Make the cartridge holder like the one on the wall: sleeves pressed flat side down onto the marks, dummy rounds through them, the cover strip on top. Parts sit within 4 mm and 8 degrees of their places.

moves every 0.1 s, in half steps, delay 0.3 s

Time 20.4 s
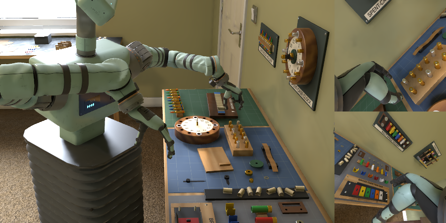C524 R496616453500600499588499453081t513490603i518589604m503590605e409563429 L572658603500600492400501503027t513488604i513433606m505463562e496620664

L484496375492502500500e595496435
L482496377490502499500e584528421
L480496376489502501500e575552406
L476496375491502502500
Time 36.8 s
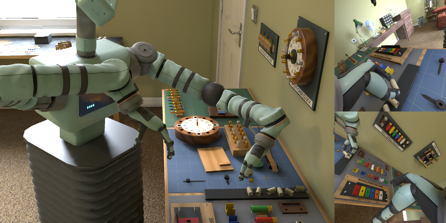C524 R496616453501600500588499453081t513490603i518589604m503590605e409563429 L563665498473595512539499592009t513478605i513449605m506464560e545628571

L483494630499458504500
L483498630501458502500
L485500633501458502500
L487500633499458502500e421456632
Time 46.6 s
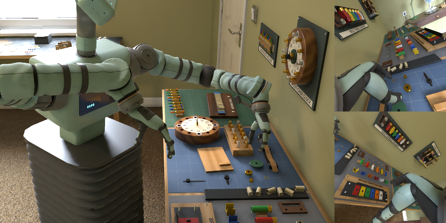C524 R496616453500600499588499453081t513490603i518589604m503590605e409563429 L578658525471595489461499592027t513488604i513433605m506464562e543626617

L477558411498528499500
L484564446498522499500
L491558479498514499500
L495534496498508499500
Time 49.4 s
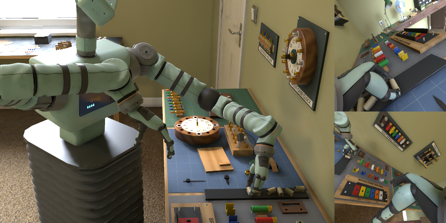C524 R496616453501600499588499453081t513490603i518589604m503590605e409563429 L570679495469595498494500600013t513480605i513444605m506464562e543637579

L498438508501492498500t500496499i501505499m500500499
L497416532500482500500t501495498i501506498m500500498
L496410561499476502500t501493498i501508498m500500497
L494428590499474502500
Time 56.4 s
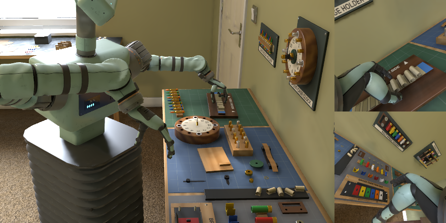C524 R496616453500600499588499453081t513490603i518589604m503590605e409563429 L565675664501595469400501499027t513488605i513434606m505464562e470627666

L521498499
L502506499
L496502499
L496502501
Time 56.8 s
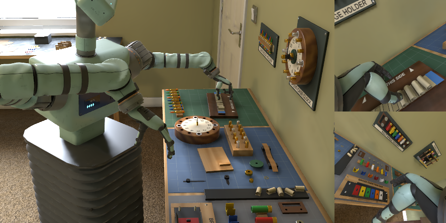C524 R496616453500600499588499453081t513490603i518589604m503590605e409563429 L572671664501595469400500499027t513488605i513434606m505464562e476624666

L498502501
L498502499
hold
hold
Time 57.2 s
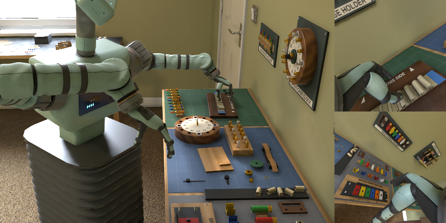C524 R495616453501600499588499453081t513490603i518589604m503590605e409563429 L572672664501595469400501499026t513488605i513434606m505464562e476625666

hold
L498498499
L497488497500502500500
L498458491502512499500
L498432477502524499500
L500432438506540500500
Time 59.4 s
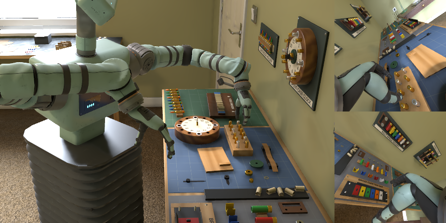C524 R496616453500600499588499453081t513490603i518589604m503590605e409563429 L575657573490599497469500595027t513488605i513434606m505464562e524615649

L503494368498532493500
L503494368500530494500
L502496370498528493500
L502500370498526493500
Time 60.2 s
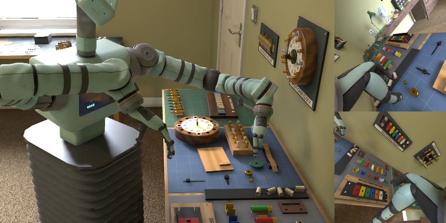C524 R496616453500600499588499453081t513490603i518589604m503590605e409563429 L577658516497600501518500598027t513488605i513434606m505464562e548626600

L497558474497510495500
L498534493499504496500
hold
hold
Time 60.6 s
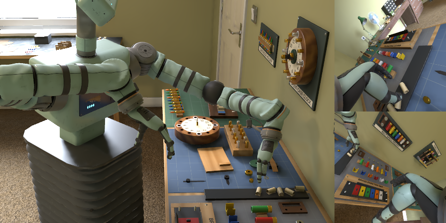C524 R496616453500600500588499453081t513490603i518589604m503590605e409563429 L578669496499600501533500594027t513488605i513434606m505464562e546629576

hold
hold
L493516502498502501500t500495500i500505500
L491532504
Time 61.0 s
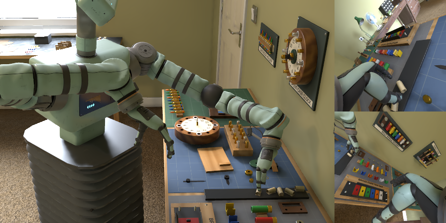C524 R496616453501600499588499453081t513490603i518589604m503590605e409563429 L578673495501600500535500594027t513488605i513434606m505464562e545631574

L493526502500502500500t500495500i500506500
L498514501t500496500i500506500
Lt500496500i500506500
L498498501t500496500i500506500
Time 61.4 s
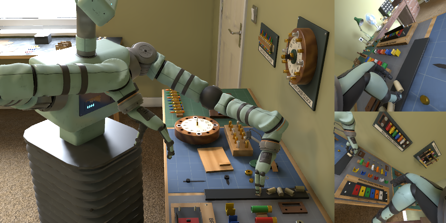C524 R496616453500600500588499453081t513490603i518589604m503590605e409563429 L577677495500600499536501593022t513485605i513437606m505464562e544633574

Lt500495500i500507500
Lt500495500i500507500
Lt500499500i500504500
L499492502t500496499i500506498m500500499
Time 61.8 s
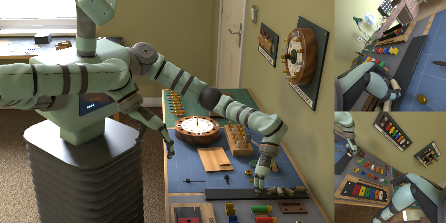C524 R496616453501600500588499453081t513490603i518589604m503590605e409563429 L577679495500600500536500593013t513480605i513444606m505464562e543633573

L499466504500498500500t501494498m500500498
L495434509500494500500t501491498i501507498m500500497
L491414535500488500500
L487410565500482500500t500493499m500500497
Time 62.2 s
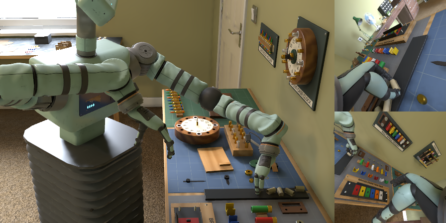C524 R496616453500600500588499453081t513490603i518589604m503590605e409563429 L577679495500600500536500593011t513479605i513447606m505464562e543633573

L481432592499478502500
L477460614499478502500
L477482624499478502500m500500498
L476494626499474502500
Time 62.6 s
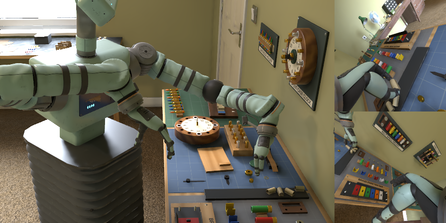C524 R496616453501600500588499453081t513490603i518589604m503590605e409563429 L575661505501600500526500597009t513478604i513448606m505463558e548628593

L474498626501472502500
L474498626501474502500e446472622
L477498624499472502500e435466615
L478500627499470502500e427454607
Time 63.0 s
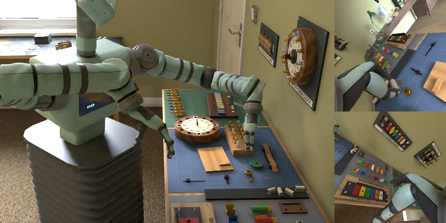C524 R496616453500600500588499453081t513490603i518589604m503590605e409563429 L571658528501600499509501600009t513478605i513448606m505463557e544626616

L480500625501468502500e417456598
L482498626502466501500e408472585
L486498627502466501500e401492573
L488498627502464501500e399504559
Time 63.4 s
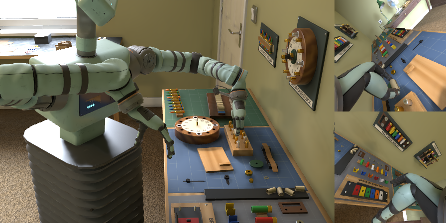C524 R496616453500600500588499453081t513490603i518589604m503590605e409563429 L566658556500600499487502599009t513478605i513448606m505463556e529618643

L490500628502462501500e398514547
L494500629502462501500
L495498631502460501500
L498498630502458501500
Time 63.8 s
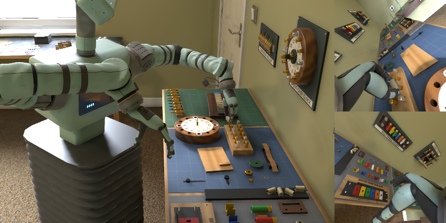C524 R496616453501600500588499453081t513490603i518589604m503590605e409563429 L563658584500600498462501592009t513478605i513448606m505463556e507616660

L500498631502456501500
L500498631502454501500
L502500631502454501500
L504500632502452501500
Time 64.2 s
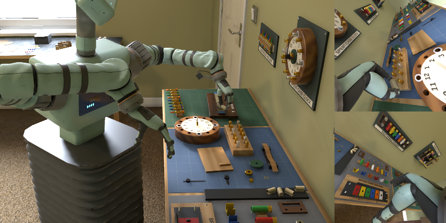C524 R496616453500600500588499453081t513490603i518589604m503590605e409563429 L563658612500600498436501577009t513478605i513448606m505463556e486618667

L502502629502450501500e465500501
L503508627502450501500e473504499
L503528619502448499500e483516495
L501550604504450499500e490530491
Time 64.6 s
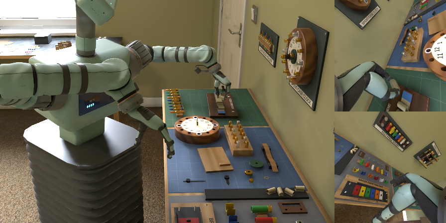C524 R496616453500600499588499453081t513490603i518589604m503590605e409563429 L564658640500600498414501551009t513478605i513448606m505463556e474618668

L498558568502460501500e494532490
L498554531502472501500
L497532512502484499500
hold
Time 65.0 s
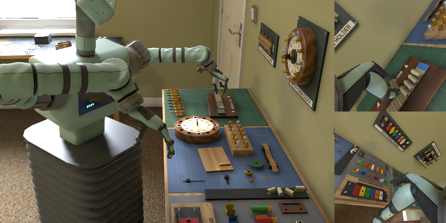C524 R496616453500600499588499453081t513490603i518589604m503590605e409563429 L565665665500600499401500515009t512478605i513448606m505463556e470621667

L496498501
hold
hold
hold
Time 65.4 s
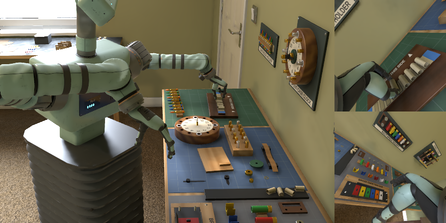C524 R496616453500600499588499453081t513490603i518589604m503590605e409563429 L566673669500600499400500502009t512478605i513448606m505463556e470625666

L499500502
L499504502502500501500
L499508502
L498510501
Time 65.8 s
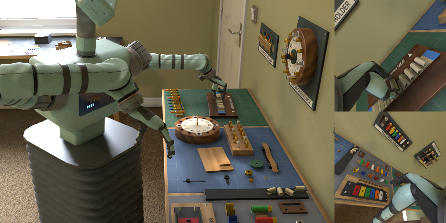C524 R496616453500600499588499453081t513490603i518589604m503590605e409563429 L566673669500600499400500502009t512478605i513448606m505463556e469625666

L496506499
L498502499
L498498499
hold
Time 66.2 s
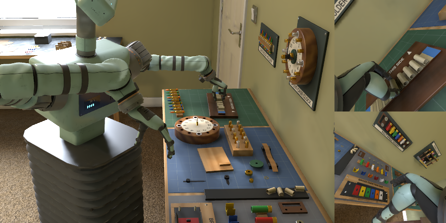C524 R496616453500600499588499453081t513490603i518589604m503590605e409563429 L566676670500600500400500502009t512478605i513448606m505463556e470627666

hold
Lt501495499i500504499
Lt500498500i500502500
L496498501t500501500i500499500
Lt500501500
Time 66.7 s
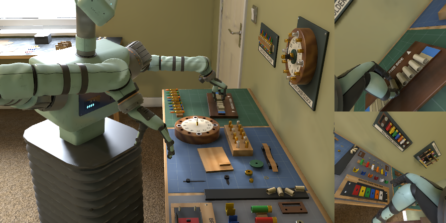C524 R496616453500600499588499453081t513490603i518589604m503590605e409563429 L566676670500600500400500502009t512478605i513449606m505463556e470627665

Lt500502500i500498500
Lt500502500i500497500
Lt500505500i500492500m500500501
Lt501511499i500484499m500500502
Lt501508499i500485499m500499503
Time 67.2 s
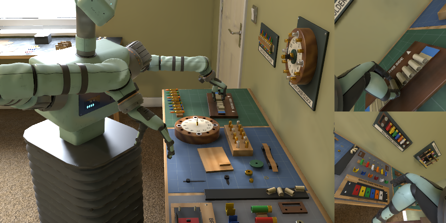C524 R496616453500600499588499453081t513490603i518589604m503590605e409563429 L565676670500600500400500502012t512480605i513447606m505463556e470627665

Lt500504500i499492500m500500505
Li500499500
Lt500499500
hold
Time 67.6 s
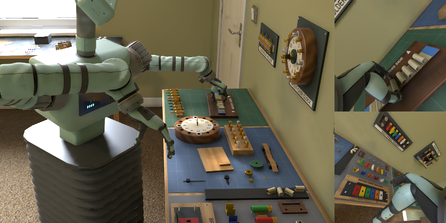C524 R496616453500600499588499453081t513490603i518589604m503590605e409563429 L565676670500600500400500502028t513489604i513433605m505463558e470627665

hold
L496496499
hold
L496494501
L496484501
L501474498
L524472496
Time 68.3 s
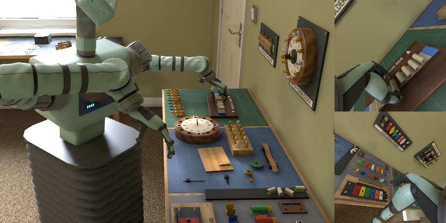C524 R496616453500600499588499453081t513490603i518589604m503590605e409563429 L565676670500600500400500502027t513488604i513433605m505464562e470627665

L545476496
L532490496
L509504498
L498504501
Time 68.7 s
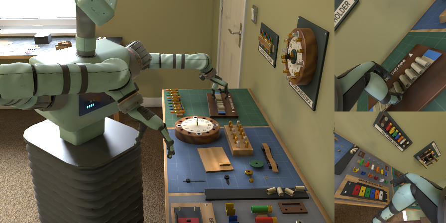C524 R496616453501600499588499453081t513490603i518589604m503590605e409563429 L567672669500600500400500502027t513488604i513433605m505464562e472625666

L496502501
L496502499
L498502499
hold
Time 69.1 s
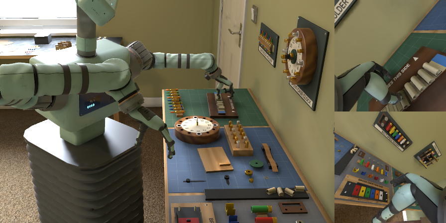C524 R496616453500600499588499453081t513490603i518589604m503590605e409563429 L572672669500600500400500502027t513488604i513433605m505464562e476625666

hold
hold
L498496501
L498486499
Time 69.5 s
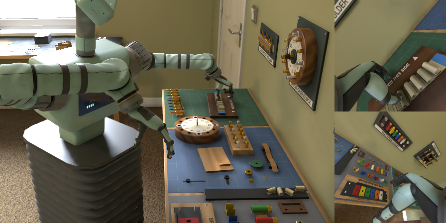C524 R496616453500600500588499453081t513490603i518589604m503590605e409563429 L572673669500600500400500502027t512488604i513433605m505464562e476625666

L500460492500504500500
L500434477500506500500
L504432441500510500500
L511446408500516500500
L513468390498518499500e531488500
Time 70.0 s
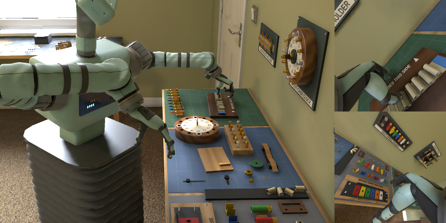C524 R496616453500600499588499453081t513490603i518589604m503590605e409563429 L572667668499600500400499504027t513488604i513433605m505464562e476620668

L516486382498518499500e538498496
L515492378498518499500
L515494378498520499500
L514498379500522500500
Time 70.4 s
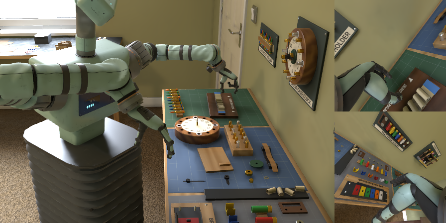C524 R496616453500600499588499453081t513490603i518589604m503590605e409563429 L574658650499600501401499514027t513488604i513433605m505464562e480616668

L515496378500524500500
L515496378498524499500
L515496378498524499500
L515496378498526499500
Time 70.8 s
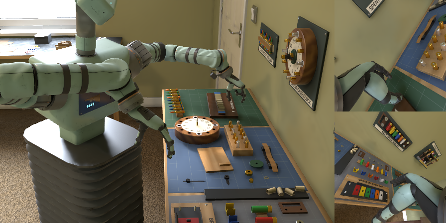C524 R496616453500600499588499453081t513490603i518589604m503590605e409563429 L578658620499600501405499530027t513488604i513433605m505464562e496613665

L515496378498528499500e587482453
L515496378498528499500e588480445
L514494379498528499500e583490440
L516494382498530499500e577524430
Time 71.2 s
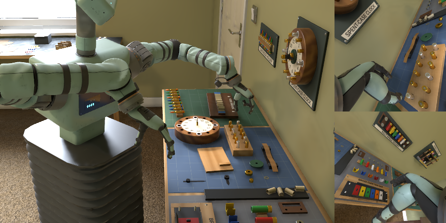C524 R496616453500600499588499453081t513490603i518589604m503590605e409563429 L581658596499600501411499546027t513488604i513433605m505464562e510609660

L516496380498532499500e569554423
L517496378496532499500e563566412
L515496376498534499500e560564400
L514496373498534499500
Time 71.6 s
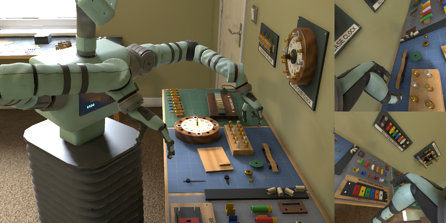C524 R496616453500600499588499453081t513490603i518589604m503590605e409563429 L585658569499600501423499564027t513488604i513433605m505464562e528609646

L514494373498536499500
L513494375498538499500
L513498375498538499500
L515502376499538498500
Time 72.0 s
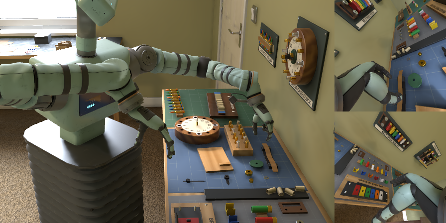C524 R496616453500600499588499453081t513490603i518589604m503590605e409563429 L589658542499600501441499581027t513488604i513433605m505464562e541621625

L514512379499538498500
L510536393498540499500
L508558411498540499500
L503564445499530498500
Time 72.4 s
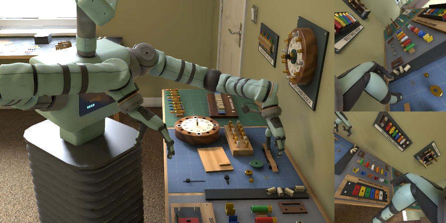C524 R496616453500600499588499453081t513490603i518589604m503590605e409563429 L592658515499600501467499594027t513488604i513433605m505464562e548626598

L498556477499522498500
L495532495499512498500
hold
hold
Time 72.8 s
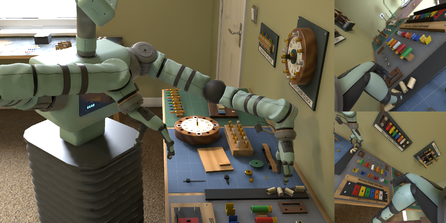C524 R496616453500600500588499453081t513490603i518589604m503590605e409563429 L595672495499600501495499600027t513488604i513433605m505464562e545627570

L498498501
hold
hold
hold
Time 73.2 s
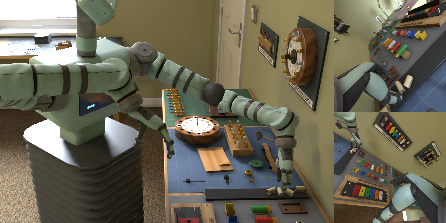C524 R496616453501600499588499453081t513490603i518589604m503590605e409563429 L594674495500600500499500600027t513488604i513433605m505464562e545627570

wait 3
L497496503
hold
L499496504
hold
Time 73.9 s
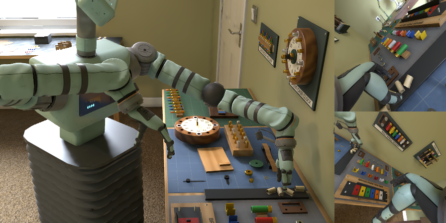C524 R496616453501600499588499453081t513490603i518589604m503590605e409563429 L594674495500600500499500600027t513488604i513433605m505464562e545627569

hold
L496510501500502500500t500498500i500502500
L494522498498504499500t500495500i500505500
L494520498
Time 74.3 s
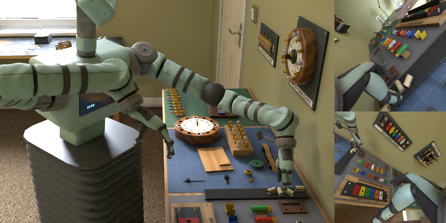C524 R496616453500600500588499453081t513490603i518589604m503590605e409563429 L595674495500600500499500600027t513488604i513433605m505464562e545627570

L498512501t500496500i500505500
L497504503t500497500i500504500
Lt500497500i500504500
Lt500497500i500504500
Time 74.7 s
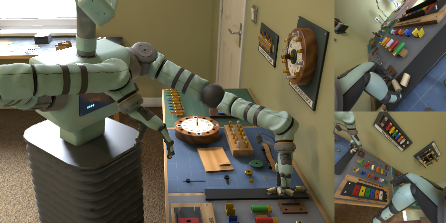C524 R496616453500600500588499453081t513490603i518589604m503590605e409563429 L594679495500600500500500600022t513485604i513437605m505464562e544629568

Lt500496500i500504500
Li500504500
L498490501t500496500i500504500
L497464503500498500500t500496500i500504500
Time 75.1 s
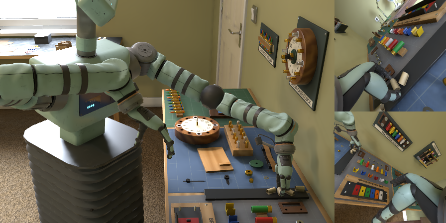C524 R496616453501600499588499453081t513490603i518589604m503590605e409563429 L594680495500600500500500600016t513482604i513441605m505464562e544629568

L494434513500494500500i500504500
L486418544500490500500i500502499
L477420577500486500500t500496499i500505499m500500498
L470446604499482502500m500500497
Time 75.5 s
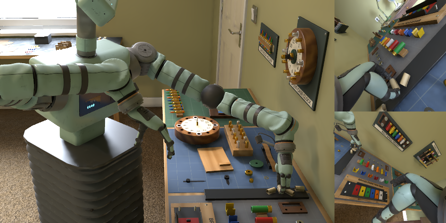C524 R496616453500600500588499453081t513490603i518589604m503590605e409563429 L594676495500600500500500600011t513478604i513445605m505464562e545628569

L465474619499482502500t500494499i500505499
L464490625499482502500i501505499m500500497
L461496626501480502500
L462498624501478502500t500495499m500500497
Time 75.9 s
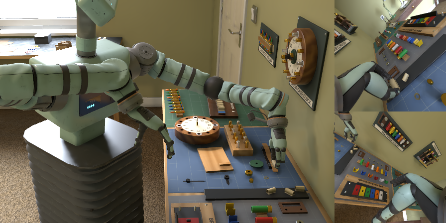C524 R496616453501600500588499453081t513490603i518589604m503590605e409563429 L590661510501600500489500599009t513477604i513447605m505463560e548628592

L464500625499478502500
L466500625499476502500
L467498628501476502500e432452606
L470498626501476502500e425452594
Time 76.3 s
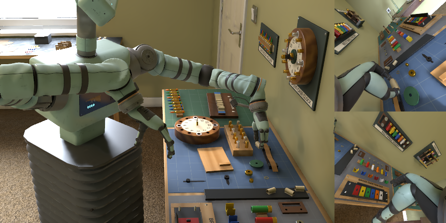C524 R496616453500600500588499453081t513490603i518589604m503590605e409563429 L582660537501600499474501596009t513477604i513447605m505463557e541626623

L470498625502474501500e417462583
L472498625502472501500e410480573
L475498628502470501500e402500562
L479498631502468501500e399512551
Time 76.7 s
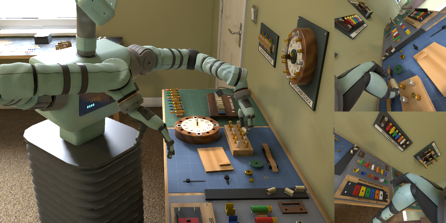C524 R496616453500600500588499453081t513490603i518589604m503590605e409563429 L576660565500600499456501590009t513477604i513447605m505463556e526615648

L481498632502468501500
L483498630502468501500
L485500631502466501500
L487500633502464501500
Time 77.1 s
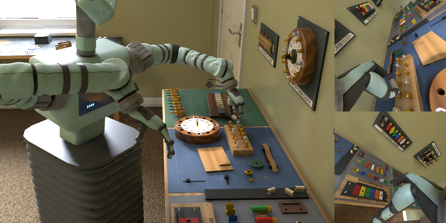C524 R496616453500600500588499453081t513490603i518589604m503590605e409563429 L571660593500600499438501578009t513477604i513447605m505463556e504615662

L488498634502462501500
L488498634502462501500
L488498634502462501500
L491500632502460499500
